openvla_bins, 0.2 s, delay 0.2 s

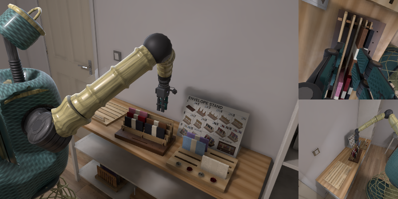R 83 52 1451, -4 89 44, -51 36 -78, 26. Base. Camera 1744, 3 -89 -45

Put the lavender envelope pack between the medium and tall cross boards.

159 143 119 128 129 128 60 128 128 128
